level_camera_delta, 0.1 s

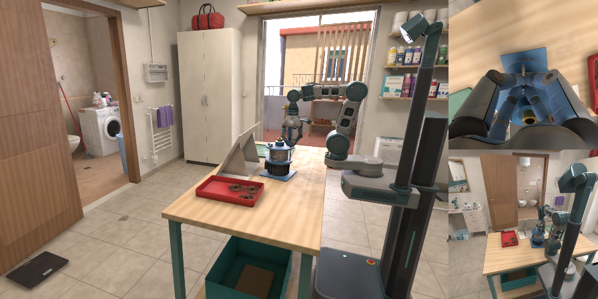R 370 381 1347, 0 100 0, -100 0 -1, 8, tips 0 -13 158, 14 0 158, 0 14 158, -13 0 158. Base. Camera 585, 0 29 96, 100 1 0

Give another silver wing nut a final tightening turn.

R500500500500500500492t500523485i466500475m500468476r533500476 B500500500
